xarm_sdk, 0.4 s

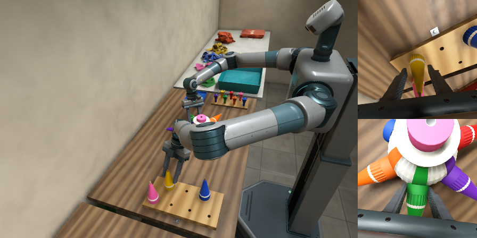R 616 -70 66, -16 20 -97, 79 62 0, 55. L 603 396 86, 15 39 -91, -94 35 0, 58. Base. Camera 285 1012 930, 31 -75 -59, -94 -34 -5
right.set_servo_cartesian([615.7, -69.7, 66.0, -179.8, -14.8, 128.2])
right.set_gripper_position(368)
left.set_servo_cartesian([602.6, 396.3, 86.5, -179.8, 24.7, -110.3])
left.set_gripper_position(384)
base.move(0.0, 0.0, 0.0)

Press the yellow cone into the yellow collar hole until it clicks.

right.set_servo_cartesian([615.1, -67.3, 66.7, -180.0, -15.0, 127.7])
right.set_gripper_position(327)
left.set_servo_cartesian([605.4, 405.4, 67.8, -179.9, 25.1, -110.4])
base.move(0.0, -0.1, 0.0)
